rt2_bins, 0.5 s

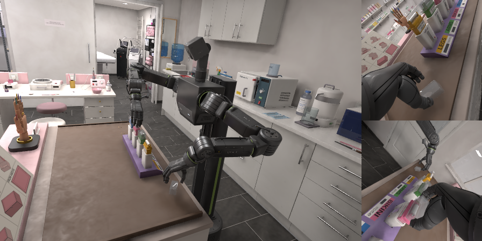R 417 28 1021, 13 0 -99, -3 100 0, 52, tips 12 8 104, 18 73 105, 4 73 105, -10 68 103, -23 69 92. L 344 397 904, 0 -1 -100, -84 54 -1, 47, tips 13 -10 105, 18 -69 106, 3 -69 105, -11 -69 102, -24 -71 92. Base. Camera 681 1060 1452, -42 -84 -35, -90 41 10

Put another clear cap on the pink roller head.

0 128 128 119 128 128 128 138 128 128 128 128 128 128 128 128 128 128 128 128 128 128 128 128 128 128 128 128 128 107 128 128 128 128 128 128 128 128 128 128 128 128 128 128 128 128 128 128
